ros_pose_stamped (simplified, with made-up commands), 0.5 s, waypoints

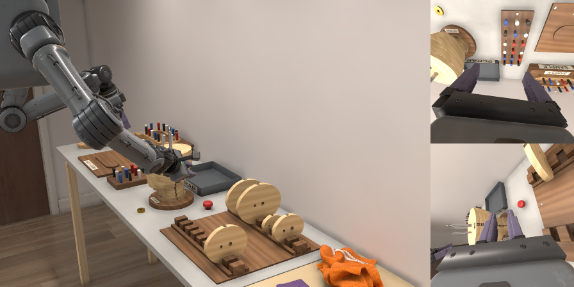R 467 -140 187, 62 63 -47, 12 -67 -73, 24. L 336 300 260, 34 0 -94, 0 100 0, 94. Base. Camera 7 -1783 818, 30 90 -30, 94 -33 -4
right_pose: {position: {x: 0.4673, y: -0.1400, z: 0.1871}, orientation: {x: -0.854, y: 0.081, z: -0.323, w: 0.399}}
right_gripper: {position: 0.0244}
left_pose: {position: {x: 0.3364, y: 0.3003, z: 0.2596}, orientation: {x: -0.002, y: 0.985, z: 0.000, w: 0.174}}
left_gripper: {position: 0.0940}
base: {forward: 0.0000, left: 0.0000, turn_left: 0.000}

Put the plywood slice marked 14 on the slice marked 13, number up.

right_pose: {position: {x: 0.5527, y: -0.2277, z: 0.1637}, orientation: {x: -0.916, y: -0.032, z: -0.371, w: 0.149}}
base: {forward: 0.0001, left: 0.0001, turn_left: 0.000}
